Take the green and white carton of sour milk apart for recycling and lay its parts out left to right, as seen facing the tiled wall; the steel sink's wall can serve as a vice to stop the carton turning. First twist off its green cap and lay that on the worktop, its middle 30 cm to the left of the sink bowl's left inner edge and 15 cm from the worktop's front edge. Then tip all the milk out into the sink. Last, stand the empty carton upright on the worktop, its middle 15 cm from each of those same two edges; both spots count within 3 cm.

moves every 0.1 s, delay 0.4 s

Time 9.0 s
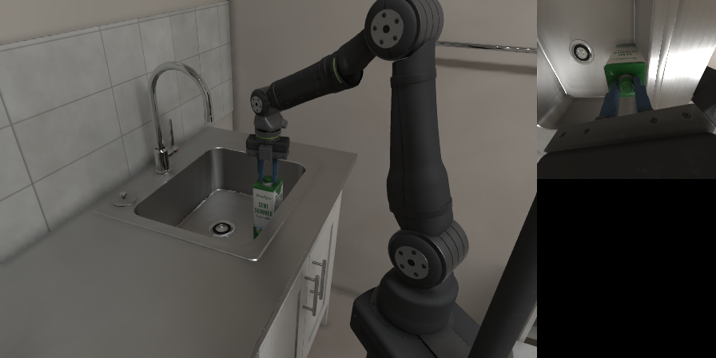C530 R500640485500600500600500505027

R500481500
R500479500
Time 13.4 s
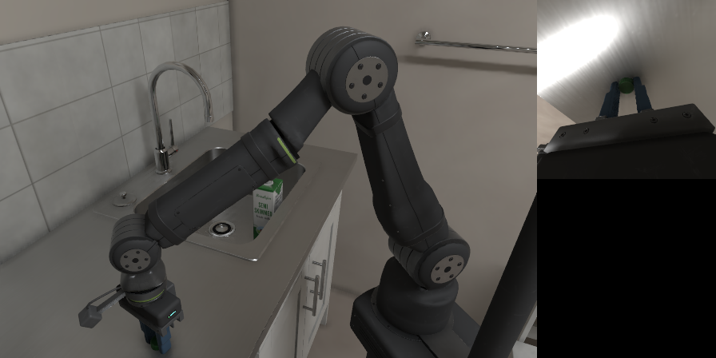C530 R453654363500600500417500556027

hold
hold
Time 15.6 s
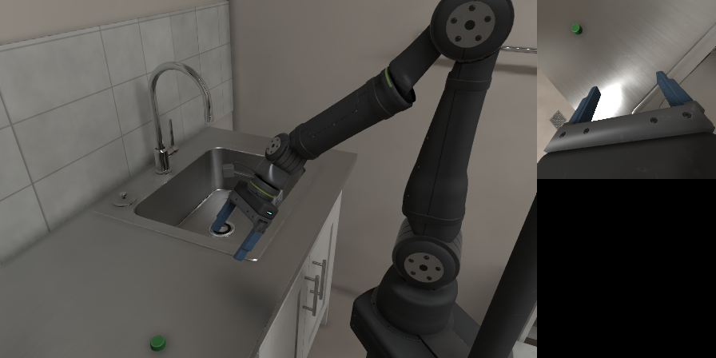C530 R481636419440573468451498587100

R528499553500523502500
R528499553500523501500
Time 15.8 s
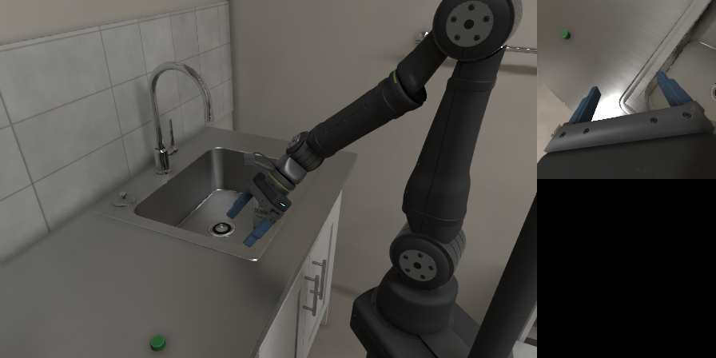C530 R487636430432568475465499594100

R528499553500523500500
R527499552500523501500
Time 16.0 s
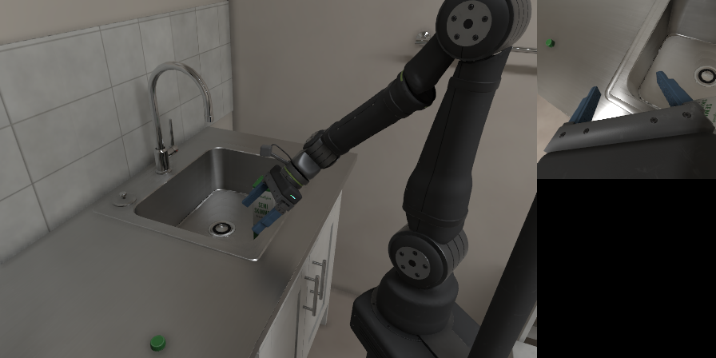C530 R492636439428567483476500597100

R526501552500523501500
R521504550501521500500
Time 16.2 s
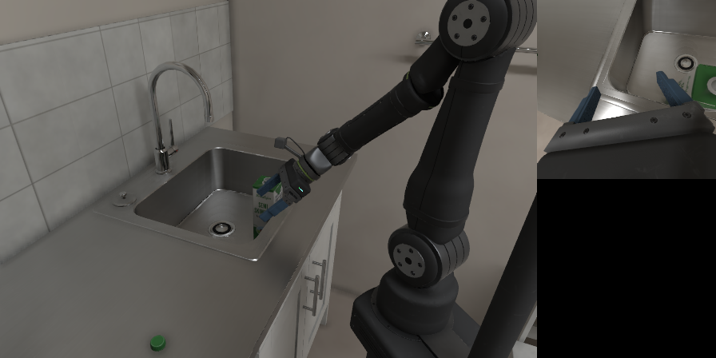C530 R498635451425566496494500600100

R507508536501514500500
R494511519500506500500
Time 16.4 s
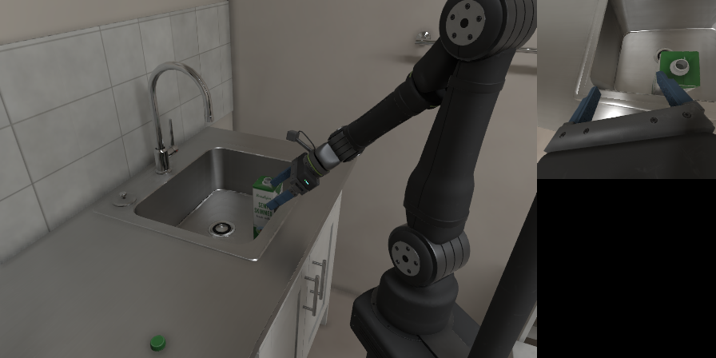C530 R506635466425565512516500599100

R491508507
hold
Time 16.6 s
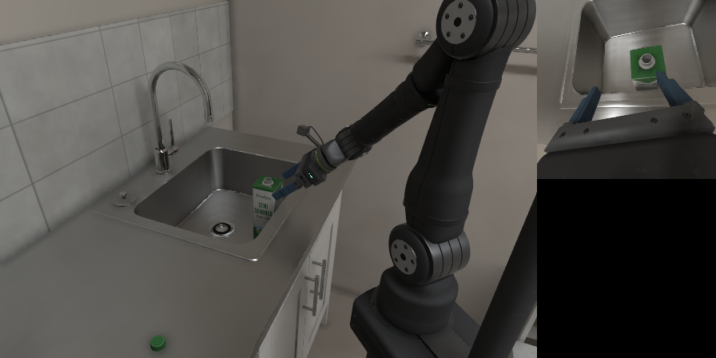C530 R510636477428564524532500595100

hold
hold
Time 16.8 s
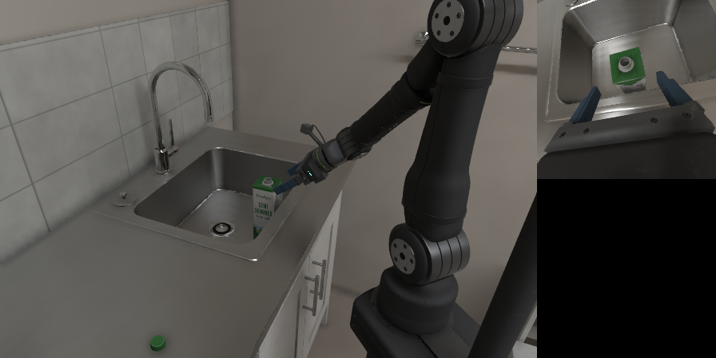C530 R509638482429564528537500593100

hold
hold
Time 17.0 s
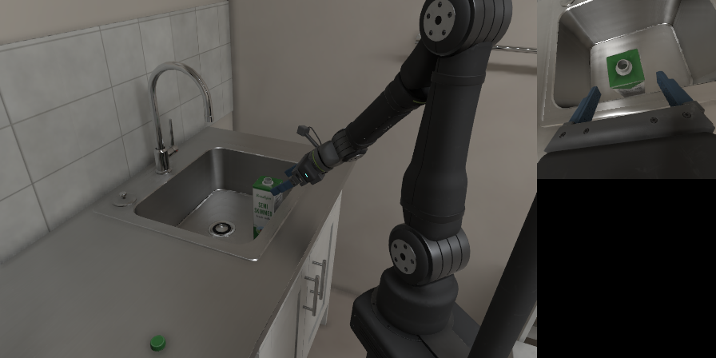C530 R508639482429565528537500593100

R496504502500500500490
R491510504
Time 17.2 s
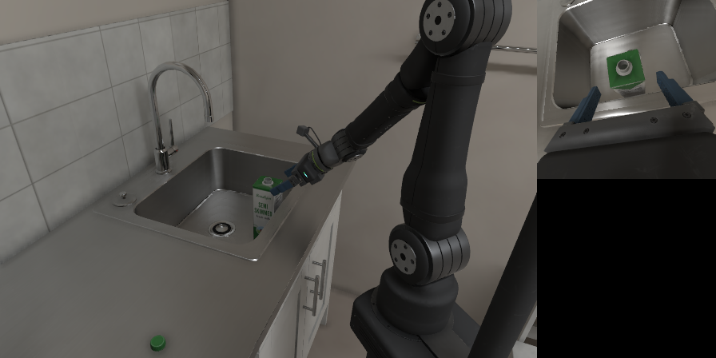C530 R508639482429565528537500593100

R487515505
R485518506
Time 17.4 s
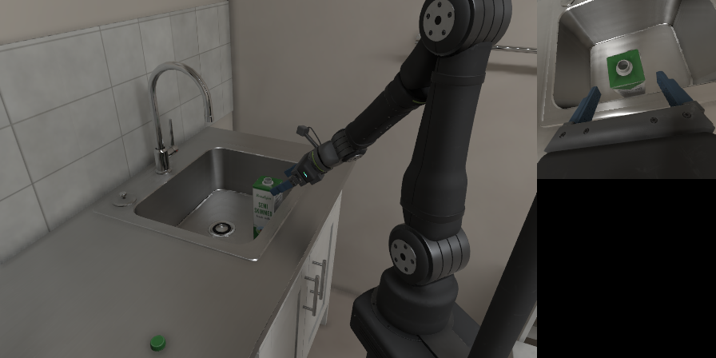C530 R508639482429564528537500593100

R484519507
R484519507
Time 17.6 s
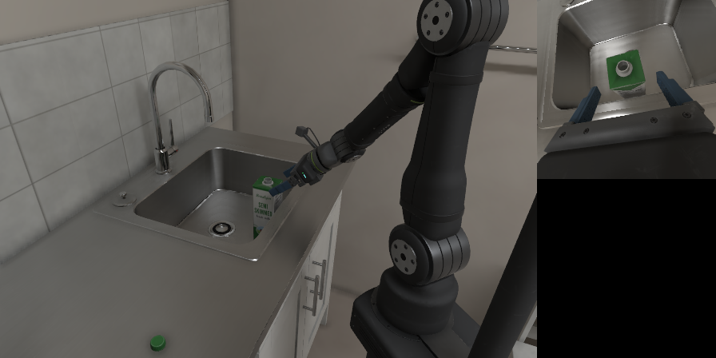C530 R506641483429565528537500593100

R486516506
R490512505
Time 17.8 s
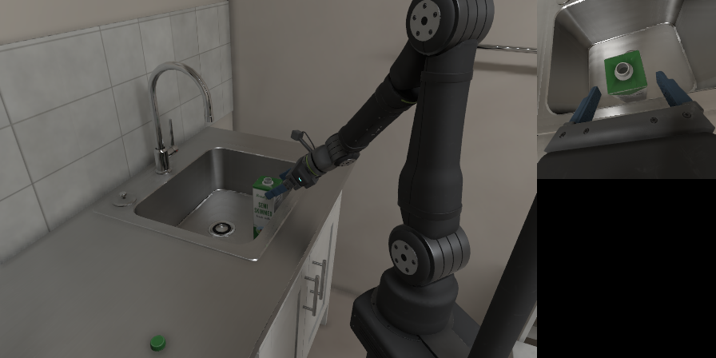C530 R503645484429565528537500593090

R495506502
hold
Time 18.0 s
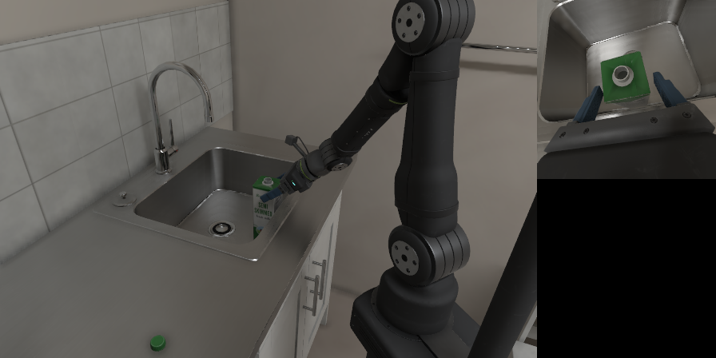C530 R500648485429565528537500593090

hold
R500500500500500500460
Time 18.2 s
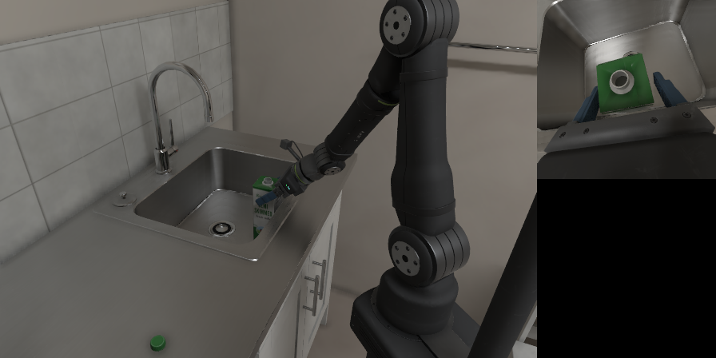C530 R497652487429565528537500593090

R500500500500500500460
R500500500500500500460
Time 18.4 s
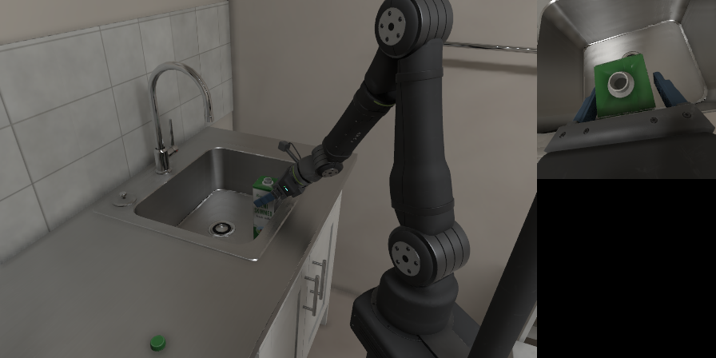C530 R497652487429565528537500593090

hold
R500500500500500500460
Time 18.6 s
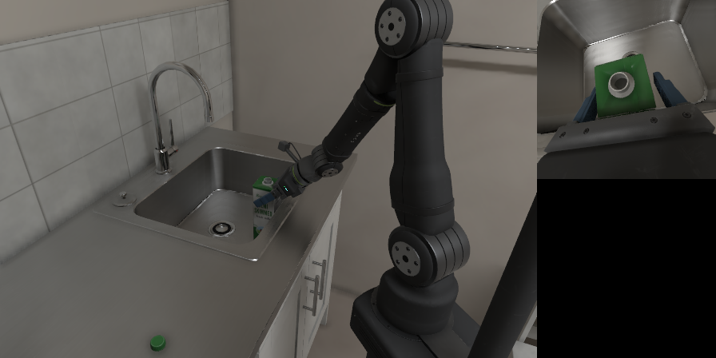C530 R497652487429565528537500593090

R500500500500500500490
R500500500500500500490
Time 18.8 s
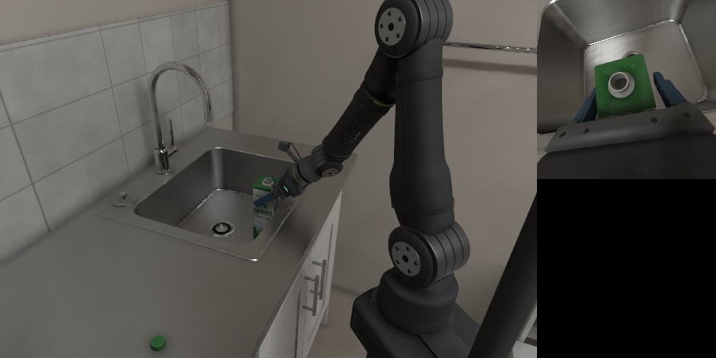C530 R497652487429565528537500593078

R500500500500500500490
hold
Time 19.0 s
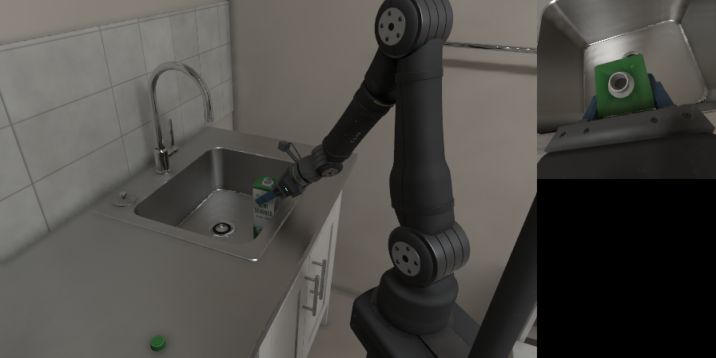C530 R497652487429565528537500593067

hold
hold
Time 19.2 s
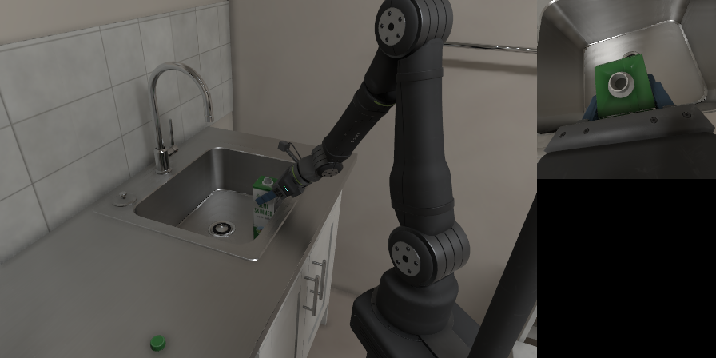C530 R497652487429565528537500593067

hold
hold
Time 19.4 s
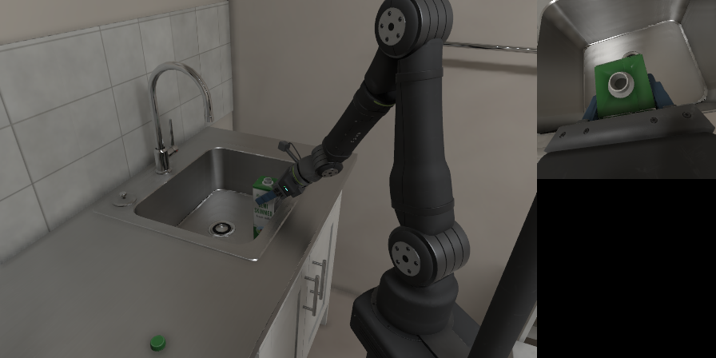C530 R497652487429565528537500593067

R498494501
R496488502501500500500
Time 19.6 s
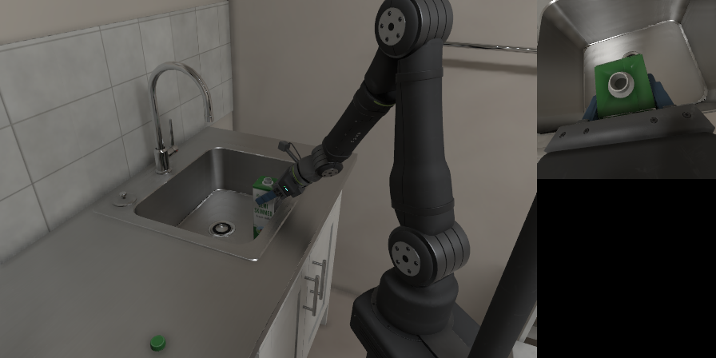C530 R497652487429565528537500593067

R493482504503498500500
R491478505507496499500
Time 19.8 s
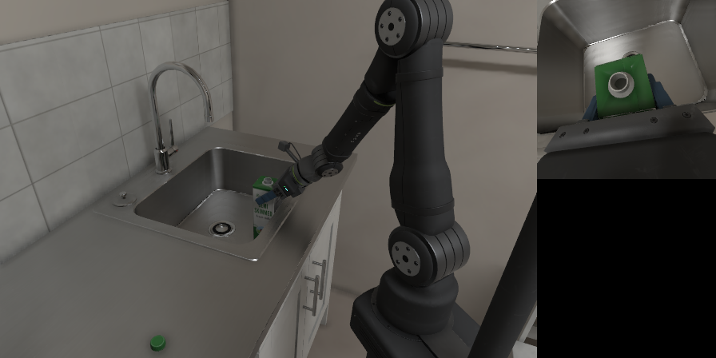C530 R497652487429565528537500593067

R489477506511493499500
R487476508515490499500
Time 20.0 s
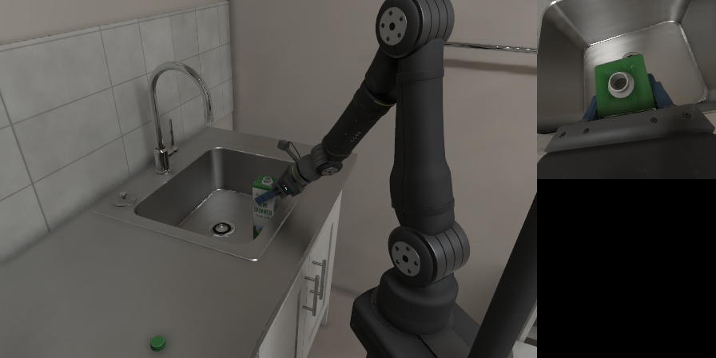C530 R496651487429565528537500593067

R486475509518488498500
R485473509521487497500
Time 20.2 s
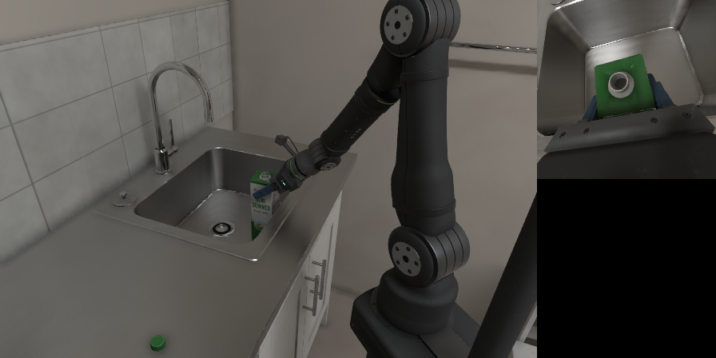C530 R494646488429564529534495594067

R485474509523486497500
R486476507523486498500
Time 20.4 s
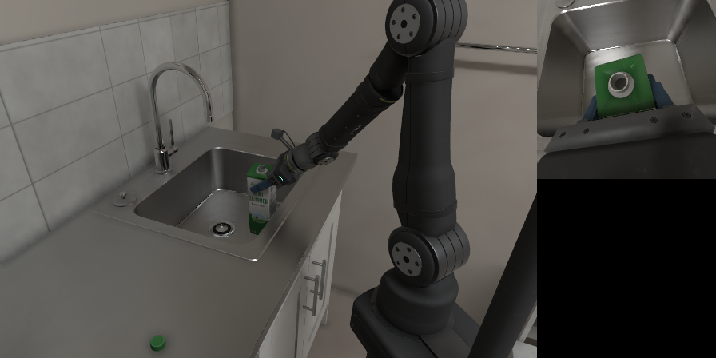C530 R492642489428562530529487595067

R488478506523486499500
R488478507525486499500
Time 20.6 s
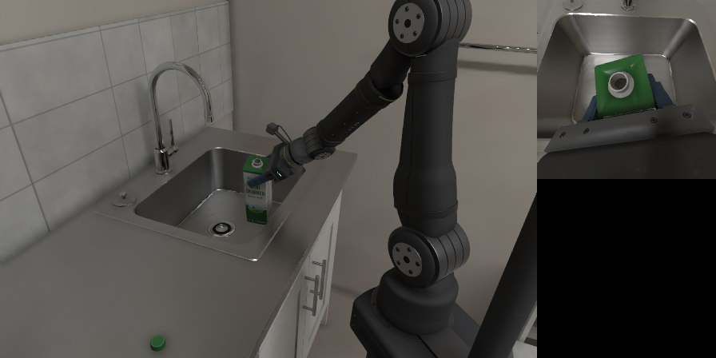C530 R488636491426558533520472594067

R489481506525488499500
R490484506527489500500
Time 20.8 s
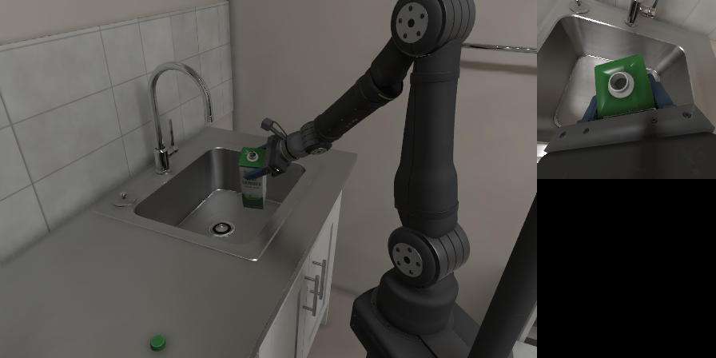C530 R485631493423554535509455589067

R492490506527490500500
R494495507528492500500
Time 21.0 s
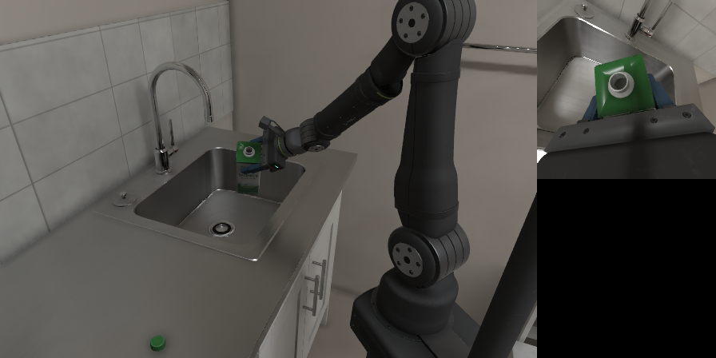C530 R482626495419547535500440580067

R496500509528494501500
R497505511529496501500
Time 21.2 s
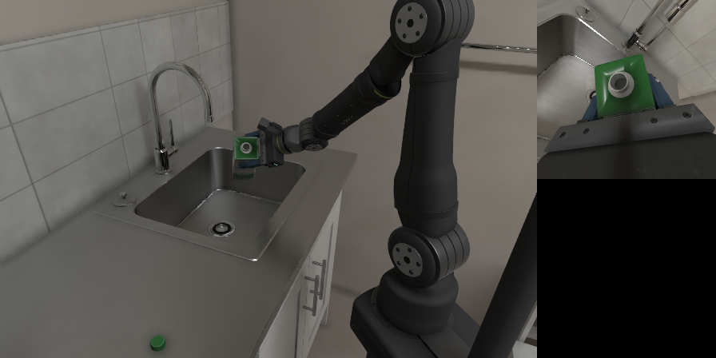C530 R480622496416540537493425566067

R499506512530498500500
R500505512529500500500
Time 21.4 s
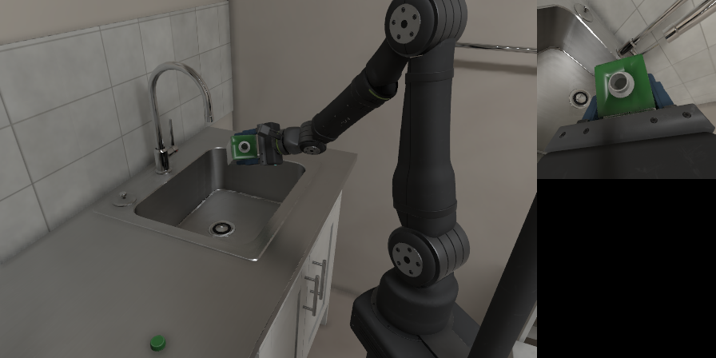C530 R478620497413531538490413548067

R501503510524500500500
R501501507517500499500
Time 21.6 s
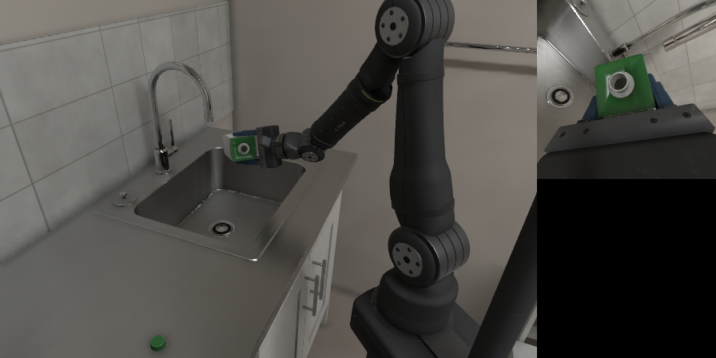C530 R477621500410518541490403522067

R500500504510500499500
hold
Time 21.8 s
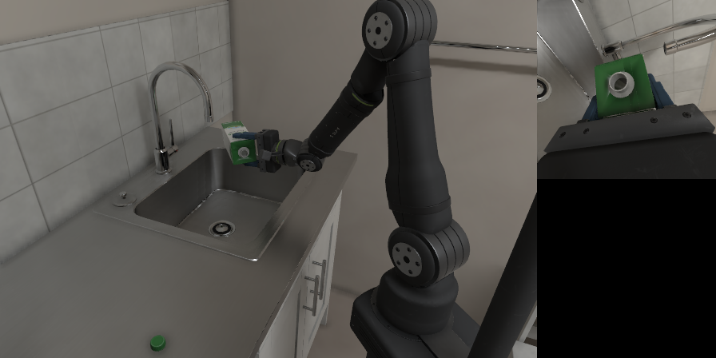C530 R477622503410508544491400500067

hold
hold
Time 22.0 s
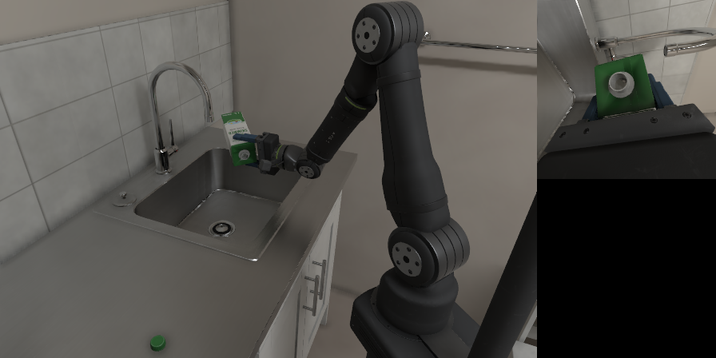C530 R477623504410504544491401489067

hold
R500499501503500500500
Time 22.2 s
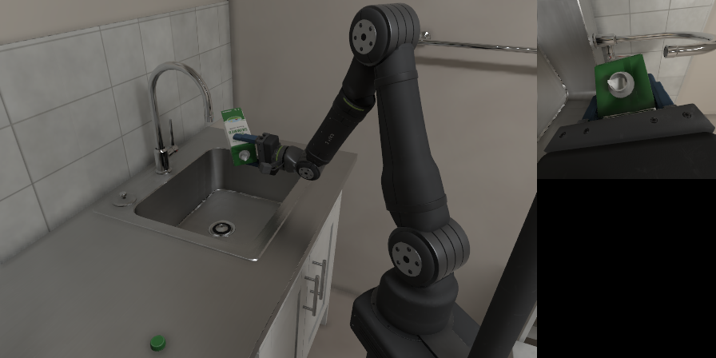C530 R477623505410502544490402484067

R501499502505500500500
R501499501504500500500
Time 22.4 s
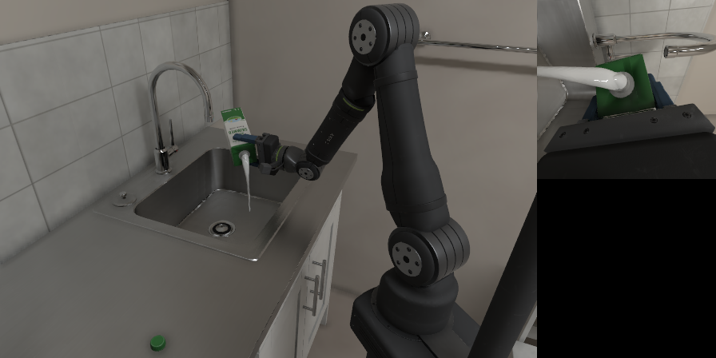C530 R477623505410502544490402484067

R500499501503500500500
R500499501503500500500
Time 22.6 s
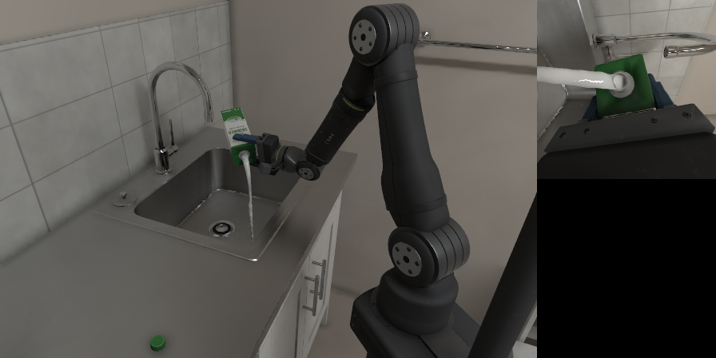C530 R477623505410501544490402482067

hold
R500498500502500500500
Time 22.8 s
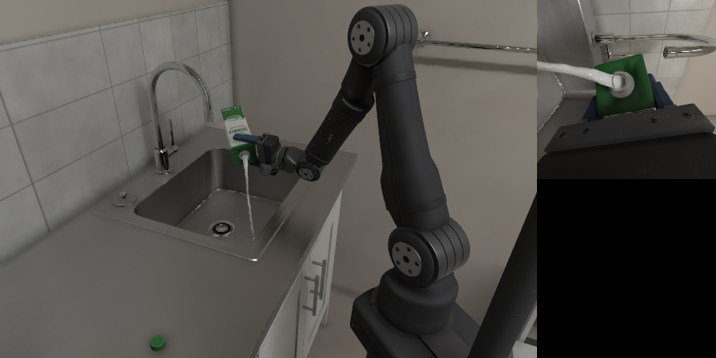C530 R477623505410500544490403480067

R500498501503500500500
R500499501503500500500
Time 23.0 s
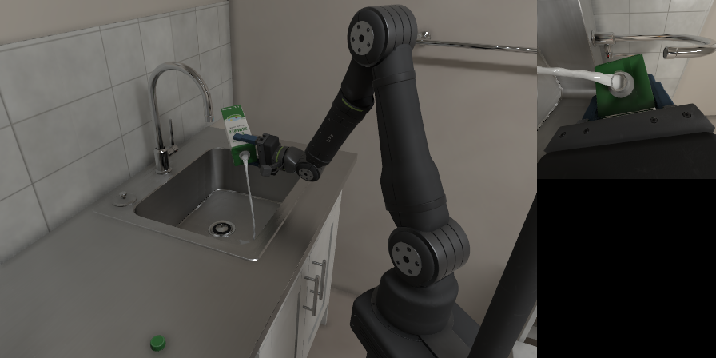C530 R477623506410499544490403478067

R500500501503500500500
R500499501503500500500
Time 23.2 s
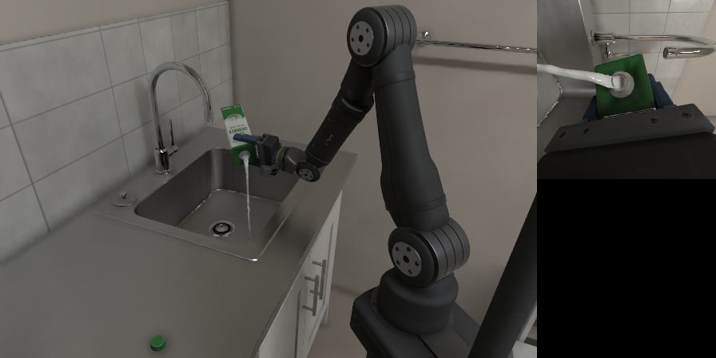C530 R477623506410499544490403477067

R501499502503500500500
R501499502503500500500
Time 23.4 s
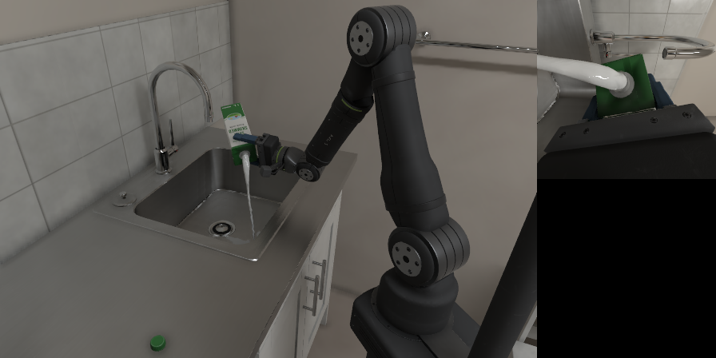C530 R477622506410498544490404475067

R500499501503500500500
R500499501504500500500
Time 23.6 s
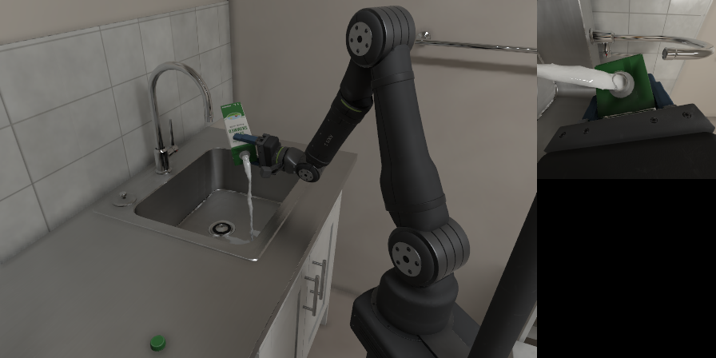C530 R477622506410497544490404473067

R501500502504500500500
R501500503504500500500
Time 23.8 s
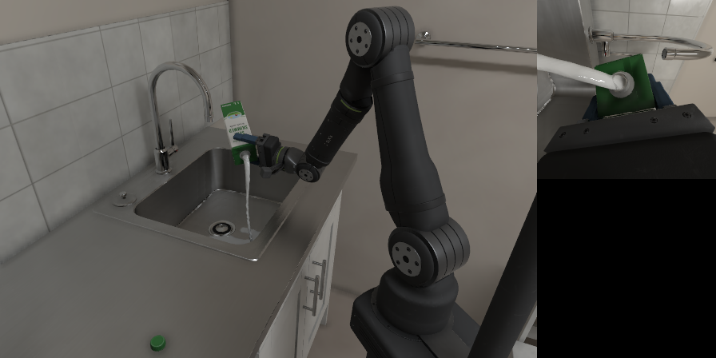C530 R477622507410496544490405471067

R500498502505501500500
R500498502506501499500
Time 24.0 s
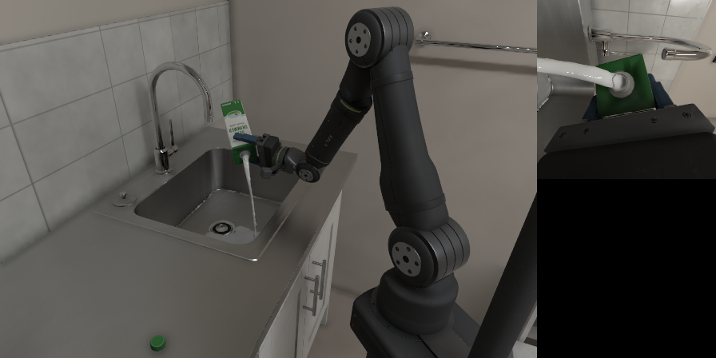C530 R477622507410495544489406469067

R501499502506500499500
R501499504506500499500
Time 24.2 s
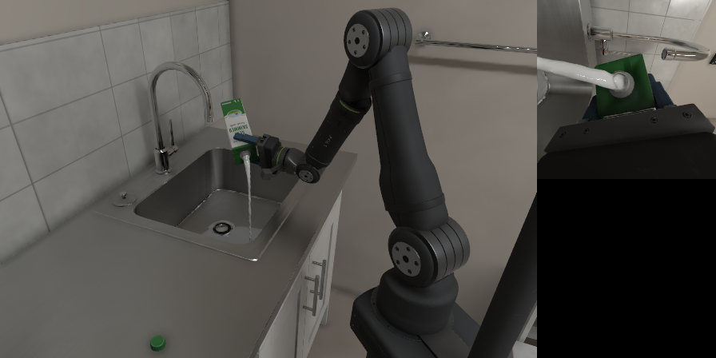C530 R477622507410494544489407466067

R501499504507501499500
R501499504509501499500
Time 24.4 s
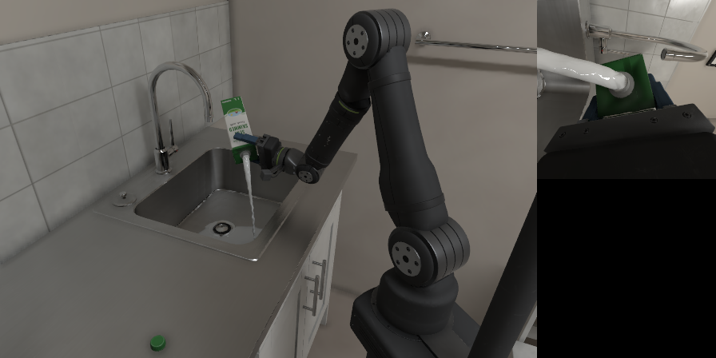C530 R477622508411492544489409461067

R501498504510501499500
R502498505511501499500
